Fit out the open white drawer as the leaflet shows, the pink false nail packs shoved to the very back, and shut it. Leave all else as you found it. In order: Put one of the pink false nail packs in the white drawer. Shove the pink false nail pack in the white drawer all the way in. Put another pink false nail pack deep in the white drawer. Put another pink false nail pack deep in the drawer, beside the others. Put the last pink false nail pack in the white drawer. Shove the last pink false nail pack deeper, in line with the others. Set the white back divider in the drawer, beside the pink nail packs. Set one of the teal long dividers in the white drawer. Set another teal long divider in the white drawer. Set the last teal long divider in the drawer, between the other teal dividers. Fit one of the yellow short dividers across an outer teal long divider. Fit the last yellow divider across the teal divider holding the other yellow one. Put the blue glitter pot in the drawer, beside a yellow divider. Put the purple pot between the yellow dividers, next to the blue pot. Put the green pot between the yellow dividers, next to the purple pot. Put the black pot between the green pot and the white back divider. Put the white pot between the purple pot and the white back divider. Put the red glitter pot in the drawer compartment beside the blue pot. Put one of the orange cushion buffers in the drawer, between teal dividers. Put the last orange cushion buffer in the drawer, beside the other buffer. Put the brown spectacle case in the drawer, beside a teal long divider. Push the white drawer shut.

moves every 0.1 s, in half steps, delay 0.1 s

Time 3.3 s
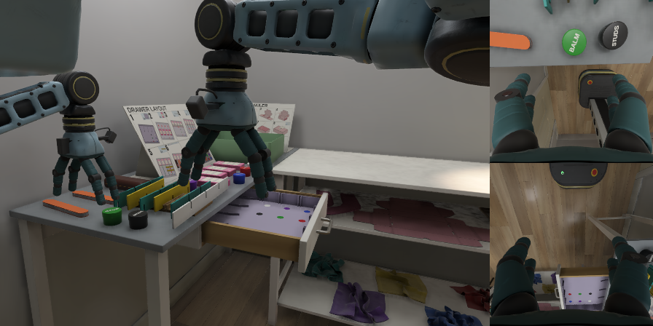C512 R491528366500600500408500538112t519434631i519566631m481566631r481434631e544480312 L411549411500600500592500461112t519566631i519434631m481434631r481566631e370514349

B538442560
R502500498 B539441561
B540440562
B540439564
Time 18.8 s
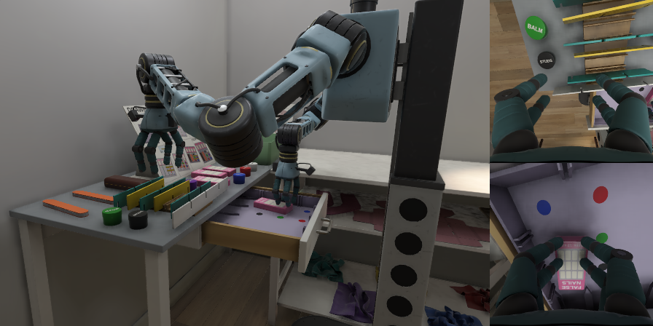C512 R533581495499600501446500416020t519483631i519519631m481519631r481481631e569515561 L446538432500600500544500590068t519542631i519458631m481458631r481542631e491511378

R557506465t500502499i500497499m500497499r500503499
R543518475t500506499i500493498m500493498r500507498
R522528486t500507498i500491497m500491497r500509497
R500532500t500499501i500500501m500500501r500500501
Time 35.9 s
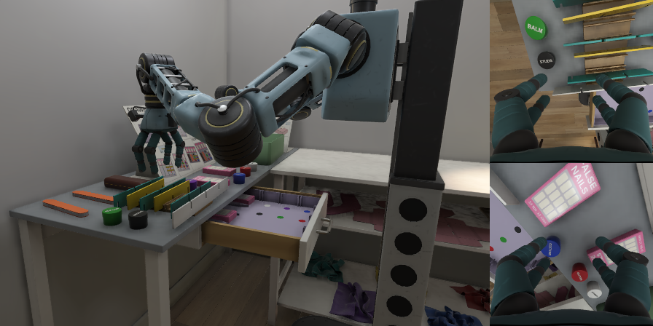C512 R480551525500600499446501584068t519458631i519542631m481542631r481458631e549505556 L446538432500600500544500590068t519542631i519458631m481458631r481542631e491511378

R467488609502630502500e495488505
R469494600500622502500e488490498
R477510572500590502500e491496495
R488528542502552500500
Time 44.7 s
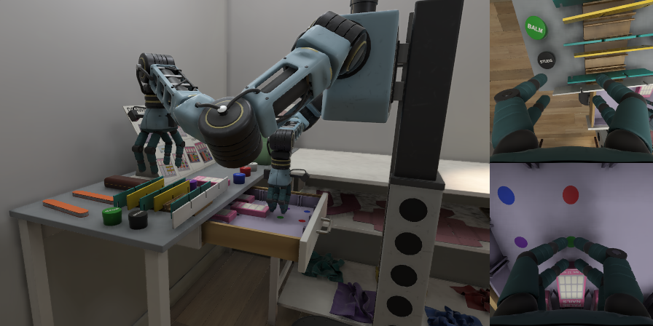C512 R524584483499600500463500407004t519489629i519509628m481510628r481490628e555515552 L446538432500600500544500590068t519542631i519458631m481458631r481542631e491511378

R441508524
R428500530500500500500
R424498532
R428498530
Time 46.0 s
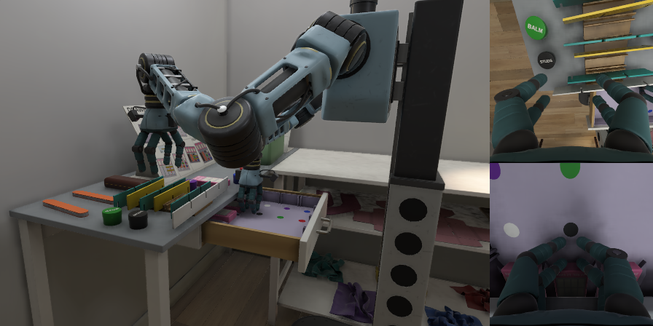C512 R502587492500600500463500407013t519485631i519515631m481516631r481485631e549512549 L446538432500600500544500590068t519542631i519458631m481458631r481542631e491511378

R519474493 L510504527500530500500e486478498
R519450493 L518508552500560500500e472462500
R516430501500502500500t500494500i500506500m500505500r500494500 L526514573500586500500e461450508
R521420527500510500500t500484500i500517500m500516500r500483500 L531518590500604500500e455452523
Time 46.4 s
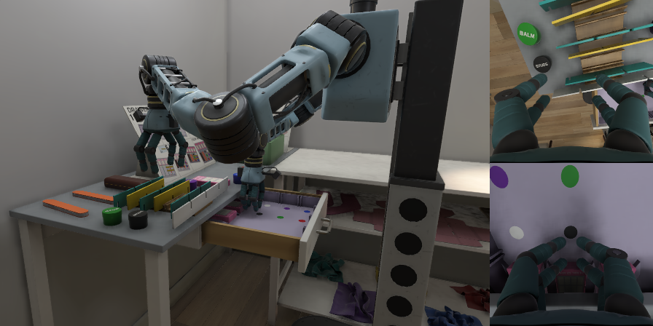C512 R504583491500600500463500407013t519485631i519515631m481516631r481485631e549510551 L447538436500600500558500582068t519542631i519458631m481458631r481542631e489508378

R531418558500518500500r500484500 L531520596502614500500e460470543
R544422588500528500500 L534520602502620500500
R554424609500536498500t500496500 L535518604502622500500
R559428618500540498500 L535518604502622500500
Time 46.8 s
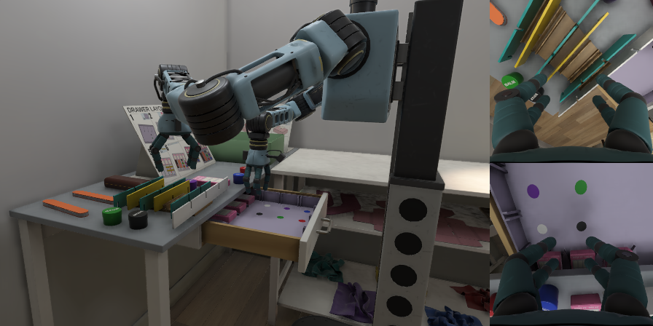C512 R508570499499600500455500410043t519470631i519530631m481529631r481471631e554505560 L451542452500600499595500532068t519542631i519458631m481458631r481542631e482503384

R562428622500540498500 L535518604502622500500
R562428622502540498500 L534520602502622500500
R560428622502540498500 L534520600502622502500
R560428622502542500500 L534520600502620502500
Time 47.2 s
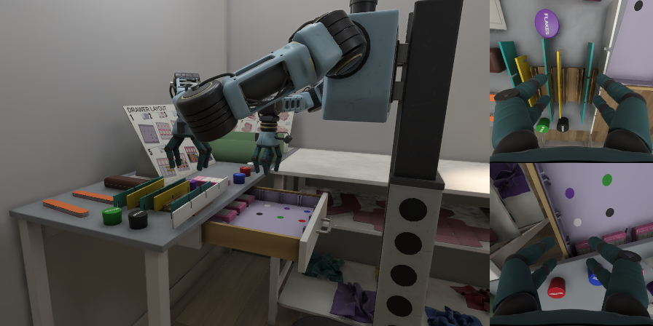C512 R518557519499600500436499423046t519469631i519532631m481531631r481469631e571497574 L457545469501600499592499461068t519542631i519458631m481458631r481542631e479504397

R560426622502542500500 L534520602502620500500
R562426624502540498500 L534520602502620500500
R562428622500540498500 L532520600502622500500
R560430620500540498500 L531520596502618502500
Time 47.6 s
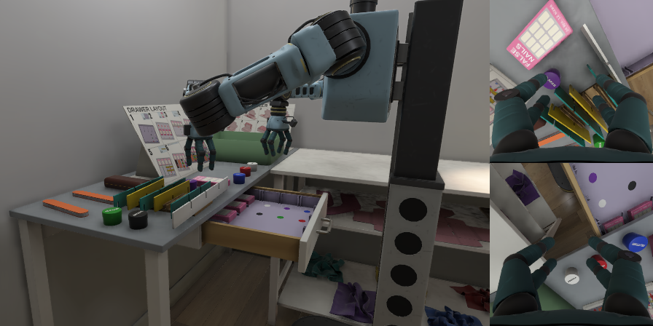C512 R527547537499600500422499438046t519469631i519532631m481531631r481469631e593485580 L462549484500600499553499415068t519542631i519458631m481458631r481542631e478503412

R556436613500538500500 L531518590502612502500
R541468583502528500500 L524514573502590502500e509478571
R524504549502516500500 L518510552502564500500
R509518519502508498500 L508504527502536500500
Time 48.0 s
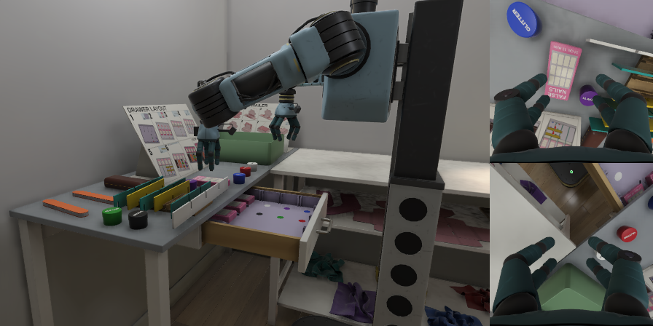C512 R537535558499600500409499458046t519469631i519532631m481531631r481469631e611474578 L468552503500600500482500402068t519542631i519458631m481458631r481542631e479500427

hold
R502504498
hold
L502498498500500502500
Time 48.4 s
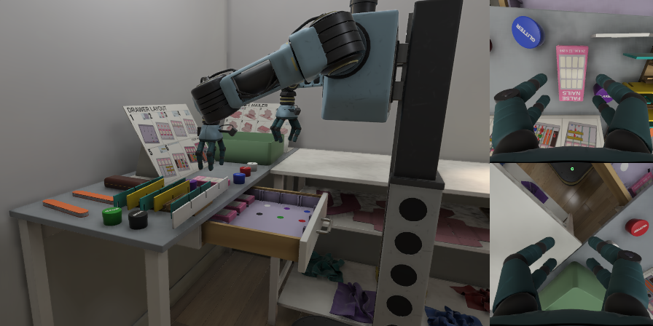C512 R538538561500600500408500462046t519469631i519532631m481531631r481469631e612474578 L468553506500600500466500406068t519542631i519458631m481458631r481542631e480498430

L502500498
hold
hold
hold
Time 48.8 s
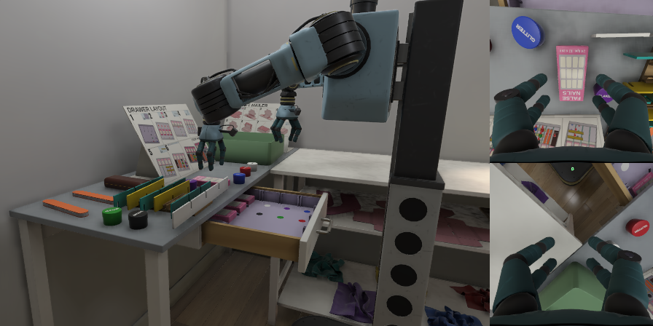C512 R539538561500600500408500462046t519469631i519532631m481531631r481469631e612474578 L469553506500600500466500406068t519542631i519458631m481458631r481542631e480498430

hold
R499496494 L501498496
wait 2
L499500496
hold
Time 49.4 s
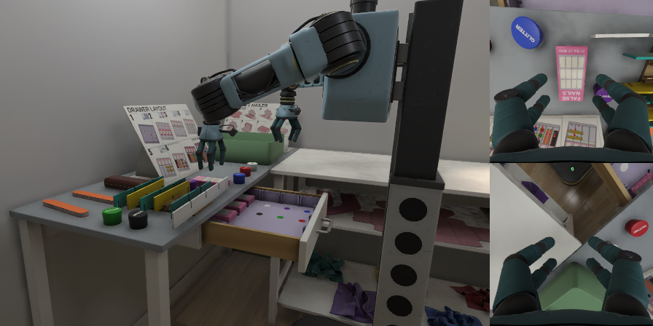C512 R538537560500600500408500462046t519469631i519532631m481531631r481469631e612474578 L469553506500600500466500406068t519542631i519458631m481458631r481542631e480498430

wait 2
L502510498
L502524498
L504542497500502498500
L504554497t500499500i500501500m500501500r500499500
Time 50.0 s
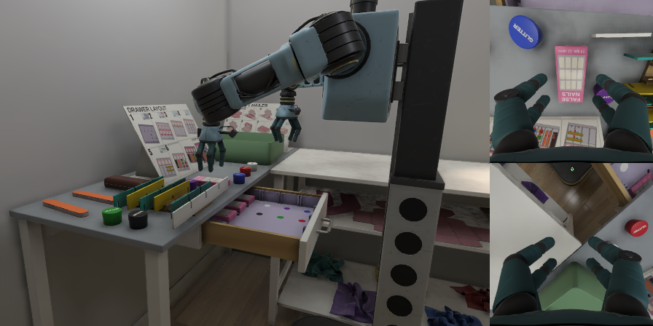C512 R538537560500600500408500462046t519469631i519532631m481531631r481469631e612474578 L469555506500600500466500406068t519542631i519458631m481458631r481542631e480499430

L503554495i500502500m500502500r500498500
L504548497i500501500m500501500r500499500
L502538498t500499500i500502500m500502500r500498500
L502532498i500501500m500501500r500499500
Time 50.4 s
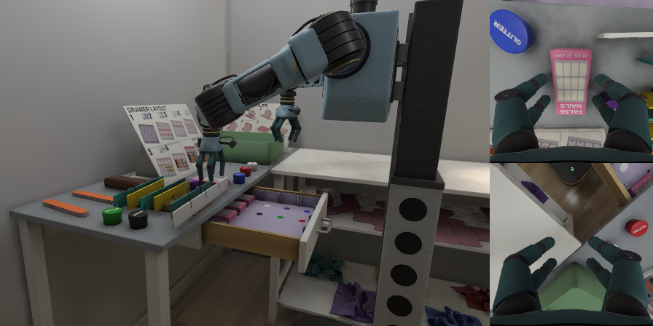C512 R538537560500600500408500462046t519469631i519532631m481531631r481469631e612474578 L469564506501600499466500406066t519542631i519459631m481459631r481541631e482502431

L499520496
hold
hold
L502500498t500495500i500505500m500505500r500495500
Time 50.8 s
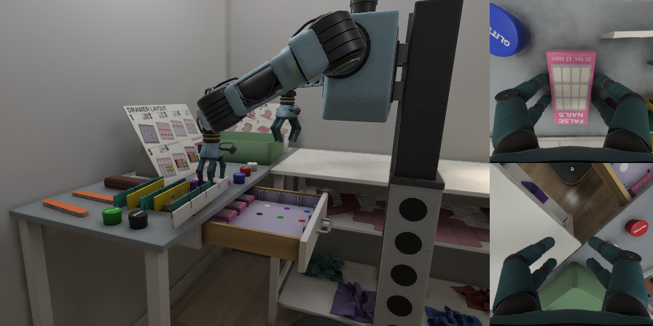C512 R538537560500600500408500462046t519469631i519532631m481531631r481469631e612474578 L469568506501600500466500406065t519541631i519460631m481460631r481540631e483504431

hold
Lt500495500i500505500m500505500r500495500
Lt500499500i500502500m500502500r500498500
Lt500499500i500502500m500502500r500498500
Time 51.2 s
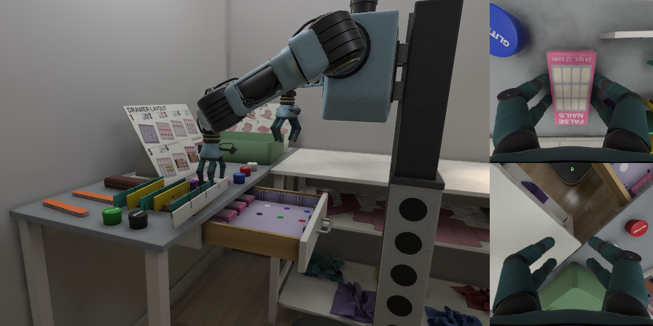C512 R538537560500600500408500462046t519469631i519532631m481531631r481469631e612474578 L469568506500600500466500406056t519536631i519464631m481464631r481536631e483504431

Lt500499500i500502500m500502500
L502496498
L502484498r500498500
L500466498t500499500m500502500
L500438498i500502500
L499414496t500498500
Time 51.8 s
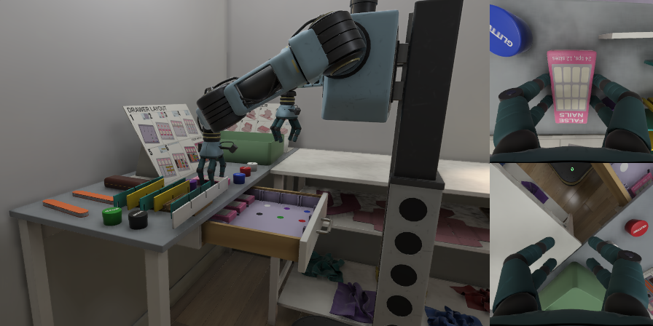C512 R538537560500600500408500462046t519469631i519532631m481531631r481469631e612474578 L469566506500600500466500406055t519536631i519465631m481465631r481535631e483503431

L503402493
L508404487r500498500
L522430462500496500500m500502500
L540460435500494500500e482500438
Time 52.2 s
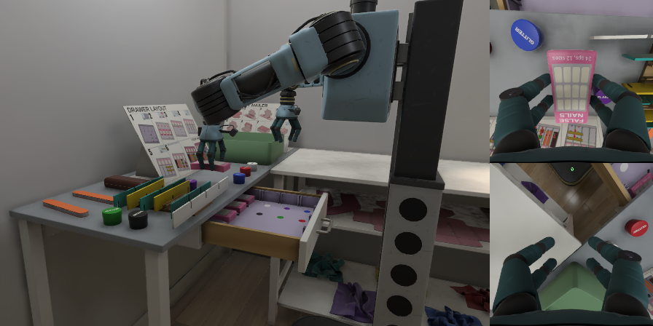C512 R538537560500600500408500462046t519469631i519532631m481531631r481469631e612474578 L469551505500600500466500406053t519535631i519466631m481466631r481535631e480499429

L556494406500492500500e486516411
L566514390500490500500t500499500
L572524381498490498500
L576528379498490498500
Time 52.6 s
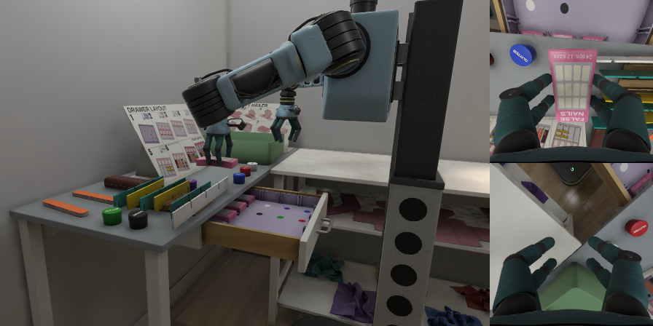C512 R538537560500600500408500462046t519469631i519532631m481531631r481469631e612474578 L477547493499600501470501405052t519534631i519466631m481466631r481534631e477500416

L576528377498490498500
L576530377498490498500
L576528377498490498500
L574532381499490496500
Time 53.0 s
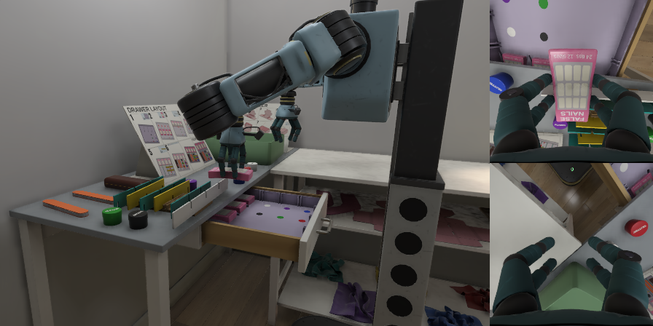C512 R538537560500600500408500462046t519469631i519532631m481531631r481469631e612474578 L489552472499600501475500403052t519534631i519466631m481466631r481534631e479504397

L565542397499490496500
L552556419
L534576448498496498500
L518590475
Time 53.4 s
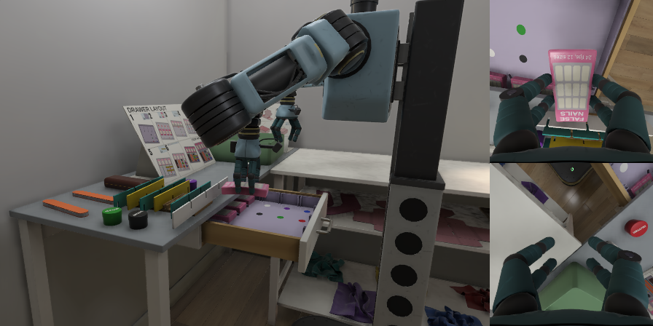C512 R538537560500600500408500462046t519469631i519532631m481531631r481469631e612474578 L499557456500600501480501402052t519534631i519466631m481466631r481534631e485504379

L507582491
L504564497
L502536498
hold
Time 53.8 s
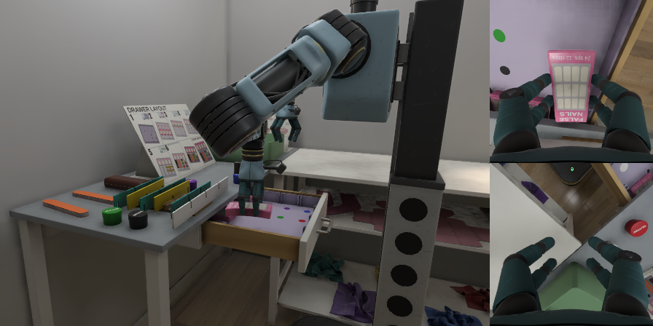C512 R538537560500600500408500462046t519469631i519532631m481531631r481469631e612474578 L502572452500600500481500402052t519534631i519466631m481466631r481534631e488507377

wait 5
L500500500
hold
hold
hold
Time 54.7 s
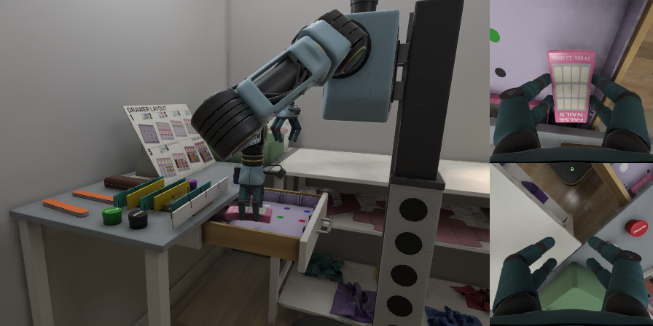C512 R538537560500600500408500462046t519469631i519532631m481531631r481469631e612474578 L502575452500600500481500402052t519534631i519466631m481466631r481534631e489508377

L502510500
L502526500
L502544498
L504554497
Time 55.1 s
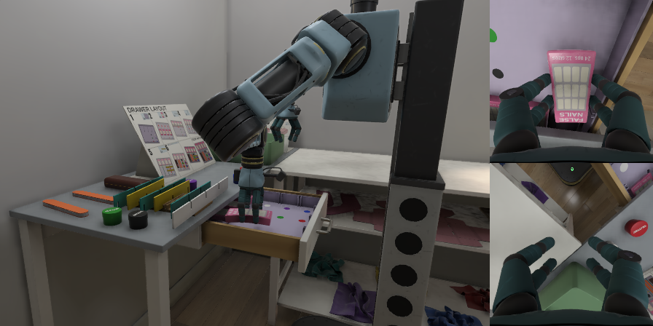C512 R538537560500600500408500462046t519469631i519532631m481531631r481469631e612474578 L502577452500600500481500402052t519534631i519466631m481466631r481534631e489509378

L504552497e505512507
L502544498e503508508
L500526498t500501500i500499500m500499500r500501500
L502512498t500503500i500497500m500496500r500504500
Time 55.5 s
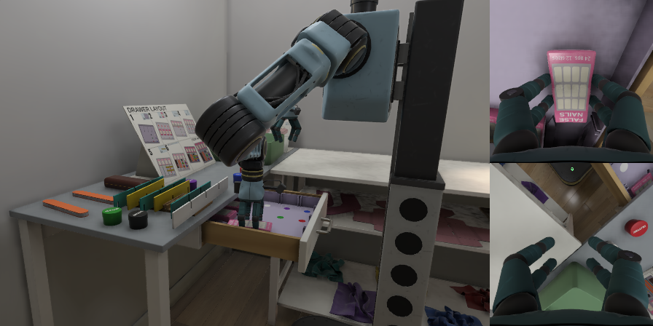C512 R538537560500600500408500462046t519469631i519532631m481531631r481469631e612474578 L502586452500600500481500402052t519534631i519466631m481466631r481534631e490511379

Lt500505500i500495500m500494500r500506500
Li500495500
Lt500503500
hold
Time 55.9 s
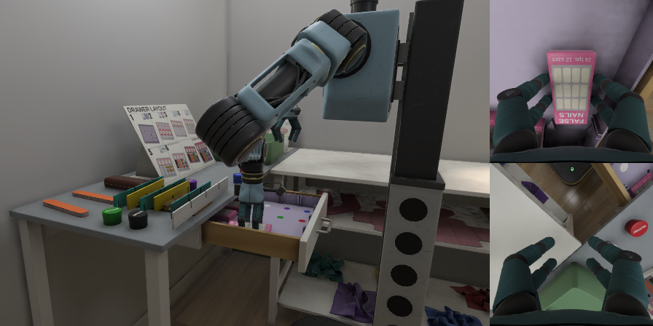C512 R538537560500600500408500462046t519469631i519532631m481531631r481469631e612474578 L502586452500600500481500402061t519538631i519462631m481461631r481539631e490511379

hold
L500496500
L500482500
L504468499t500494500i500506500m500506500r500494500
L519466495t500488500i500512500m500512500r500488500
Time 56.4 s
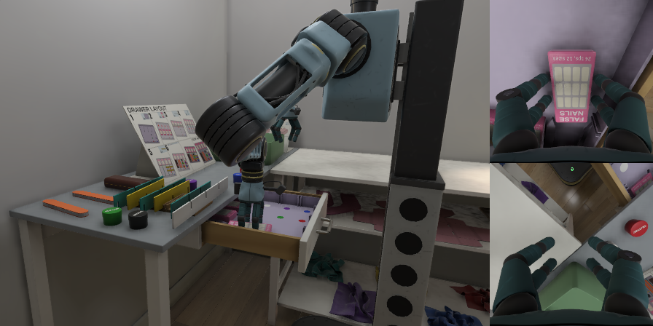C512 R538537560500600500408500462046t519469631i519532631m481531631r481469631e612474578 L502585452500600500481500402063t519539631i519461631m481461631r481539631e490511379

L539474492t500488500
L557486487t500488500i500512500m500512500r500488500
L569494485t500488500i500512500m500513500r500488500
L572498484t500488500i500513500m500513500r500487500
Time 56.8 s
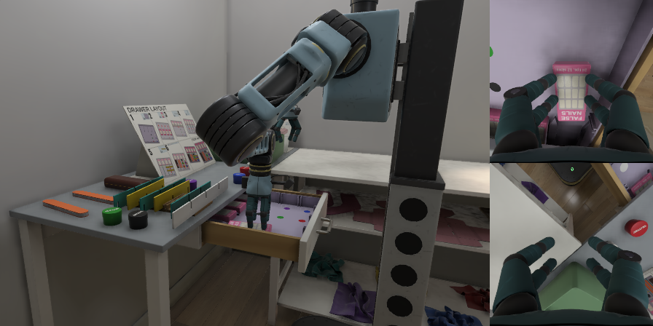C512 R538537560500600500408500462046t519469631i519532631m481531631r481469631e612474578 L508581451500600500481500402036t519525631i519473631m481473631r481527631e491511378

L573498486t500497499i500505499m500505499r500495499
L571502487t500494498i500510497m500510497r500490497
L563506488t500498499i500503499m500503499r500497499
L545518491t500495499i500507498m500507498r500493498
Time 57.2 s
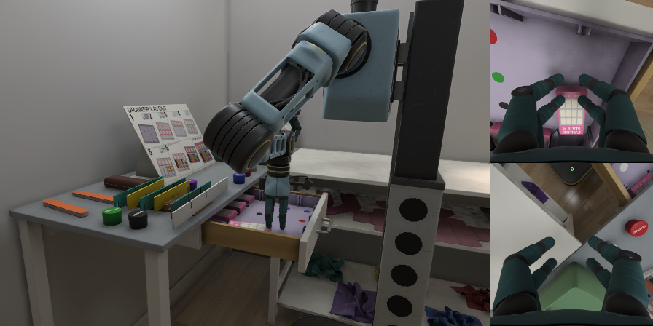C512 R538537560500600500408500462046t519469631i519532631m481531631r481469631e612474578 L520581449500600500481500402017t519516630i519484630m481484630r481516630e494514378

L523528494t500494498i500509497m500509497r500491497
L498530498t500501501i500499501m500500501r500500501
L476526502t500499500i500503500m500503500r500497500
L457516507t500503502i500497502m500497502r500503502
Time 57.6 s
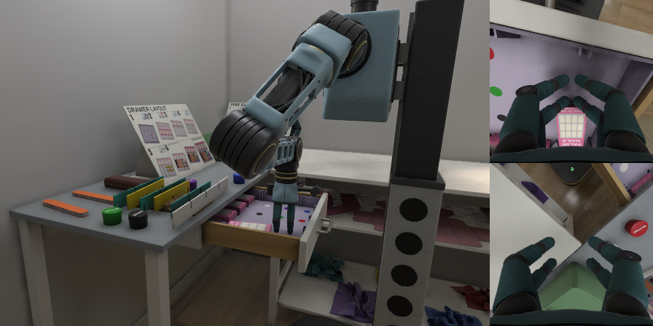C512 R538537560500600500408500462046t519469631i519532631m481531631r481469631e612474578 L524585448500600500481500402008t519513630i519489629m481489629r481511629e496516378

L443508509i500497502m500496502r500504502
L431502513500504502500
L425500514500510502500r500503501
L419498515500516502500e471476509
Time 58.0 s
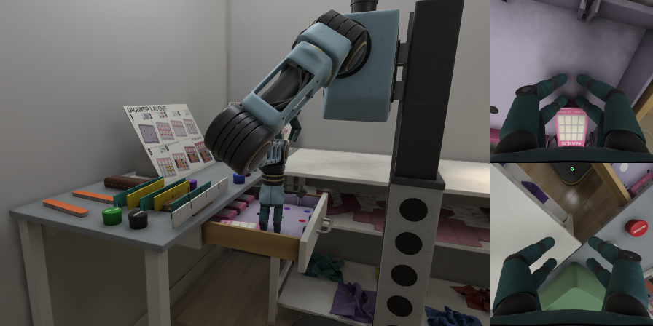C512 R538537560500600500408500462046t519469631i519532631m481531631r481469631e612474578 L514587450500600500480500402013t519515631i519486631m481486631r481514631e494515378

L419498515502518500500i500499500m500499500
L417498515502518500500
L417498515500518500500
L423498514500516500500
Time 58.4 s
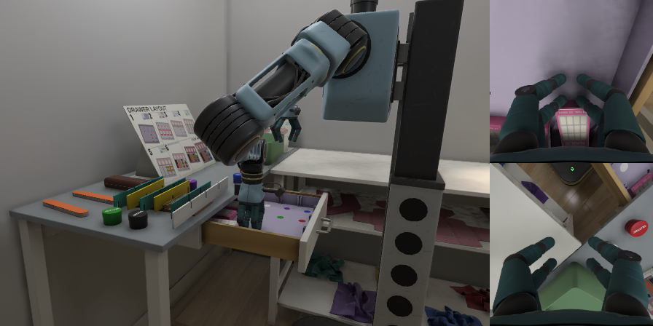C512 R538537560500600500408500462046t519469631i519532631m481531631r481469631e612474578 L500587453500600500470500405014t519515631i519485631m481485631r481515631e489511380

L433498515500514500500
L449498512
L465498510
hold
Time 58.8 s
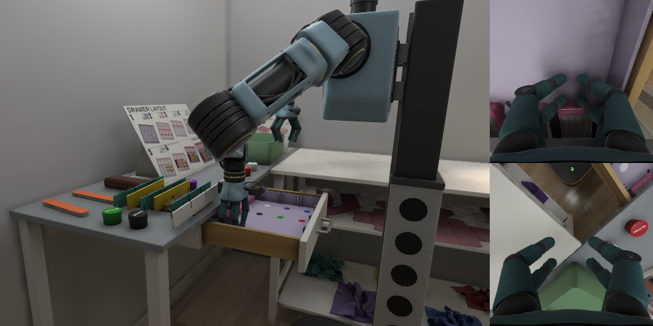C512 R538537560500600500408500462046t519469631i519532631m481531631r481469631e612474578 L489587455501600500463500407014t519515631i519485631m481485631r481515631e487509382

hold
hold
L500500498
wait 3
L511490494
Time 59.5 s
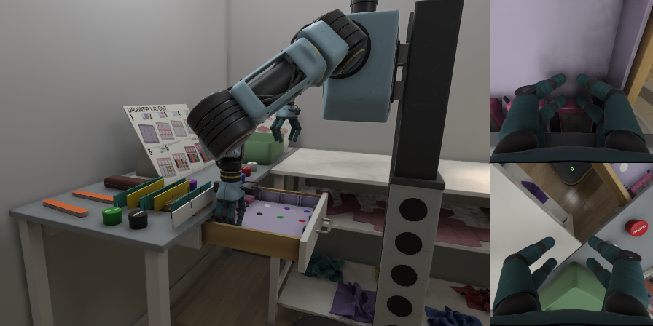C512 R538537560500600500408500462046t519469631i519532631m481531631r481469631e612474578 L487587456500600500463500407014t519515631i519485631m481485631r481515631e486509383

L521476493
L521452491
L513432494
L503418495500508500500
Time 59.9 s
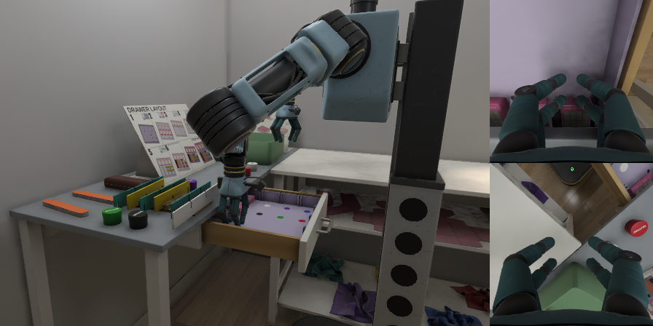C512 R538537560500600500408500462046t519469631i519532631m481531631r481469631e612474578 L490582455500600500463500407014t519515631i519485631m481485631r481515631e486508381

L493412497500520500500i500501500m500501500r500499500
L479412495500548500500t500495498i500508497m500508497r500492497
L465414495500576500500t500499500i500501500m500501500r500499500
L452416493500602500500t500494498i500510496m500510496r500490496
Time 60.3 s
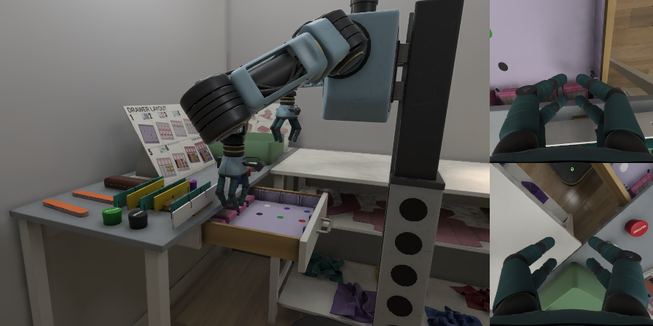C512 R538537560500600500408500462046t519469631i519532631m481531631r481469631e612474578 L488567454500600500449500414009t519513630i519488630m481488630r481512630e484502379

L444416493500618500500t500502501i500498501m500498501r500502501
L440418493498624502500t500496499i500507498m500507498r500493498e481446493
L442418493498626502500t500502501i500496502m500496502r500504502e483446495
L442422493498624502500
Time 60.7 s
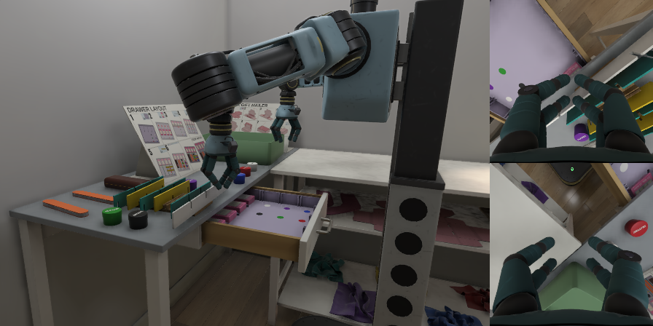C512 R538537560500600500408500462046t519469631i519532631m481531631r481469631e612474578 L479553453500600500406500465003t519511630i519492629m481492629r481509629e481493377

L446430492500618500500
L461466494500588500500
L477500496500552500500
L491516497
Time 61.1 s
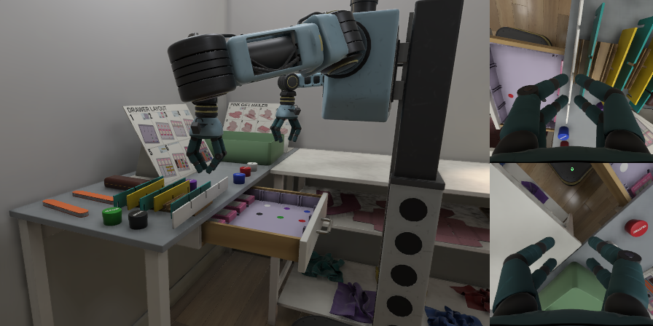C512 R538537560500600500408500462046t519469631i519532631m481531631r481469631e612473578 L471544453500600501402500522008t519513631i519488631m481488631r481512631e479487376

L498512498500508500500
hold
hold
hold
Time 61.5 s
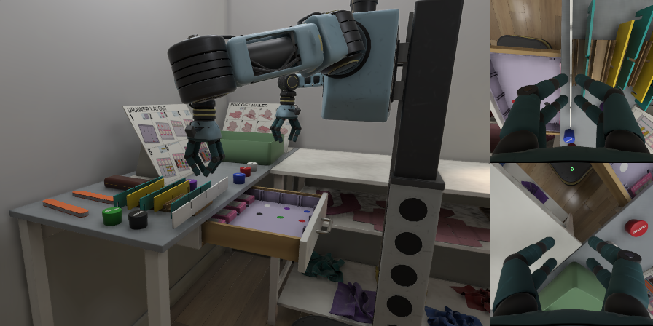C512 R538537560500600500408500462046t519469631i519532631m481531631r481469631e612473578 L470546452500600500405500532009t519513631i519488631m481488631r481512631e479487376

L502512498
L502526498
L503544495
L503554495
L503556495
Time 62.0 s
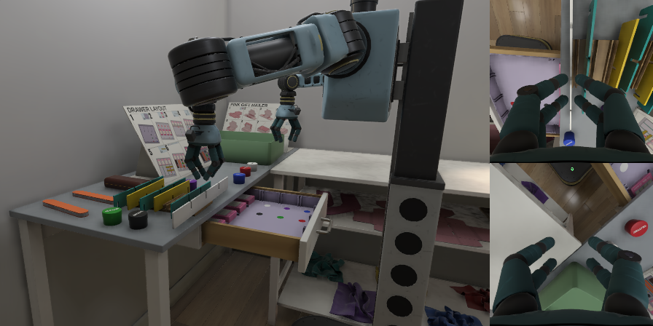C512 R538537560500600500408500462046t519469631i519532631m481531631r481469631e612473578 L470549452500600500405500531009t519513631i519488631m481488631r481512631e479488376

L502550498500500502500
L502540498
L502532498t500496500i500505500m500505500r500495500
L502520498
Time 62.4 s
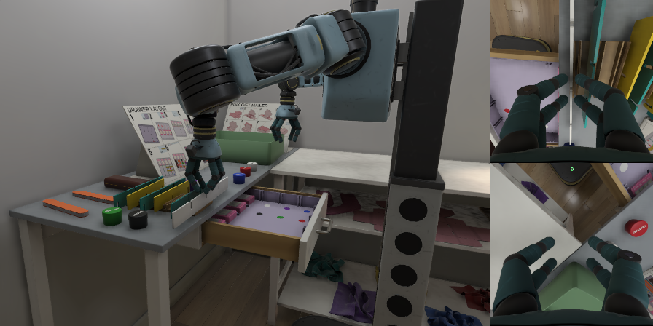C512 R538537560500600500408500462046t519469631i519532631m481531631r481469631e612473578 L470558452500600500405500531009t519513631i519488631m481488631r481512631e480491377

Lt500496500i500505500m500505500r500495500
Lt500496500i500505500m500505500r500495500
Lt500496498i500508496m500508496r500492496
Lt500486492i500523486m500523486r500477486
